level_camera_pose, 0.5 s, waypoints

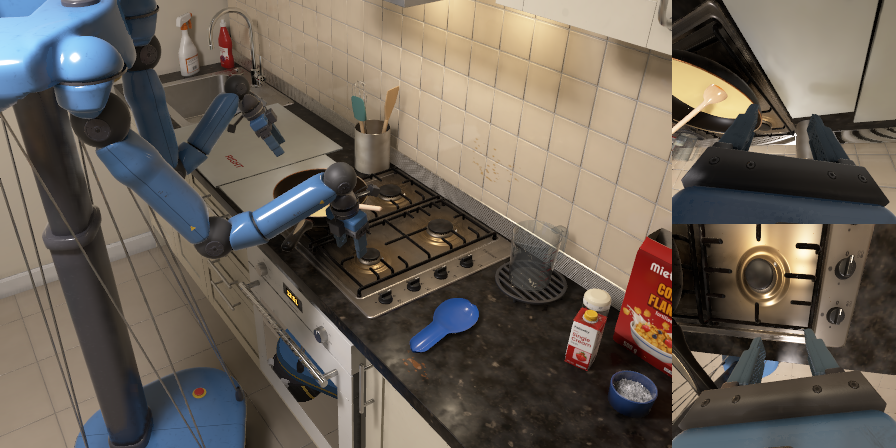R 21 936 1331, 11 97 19, 74 5 -67, 56. L -194 898 1825, 49 87 2, -4 0 100, 70. Base. Camera 1066, -1 55 84, 100 2 0
R505734583511597519574505433056 L451725706549587502496500600070 B500500500

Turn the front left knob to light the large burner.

R471728608514584552596501472056 L452725706
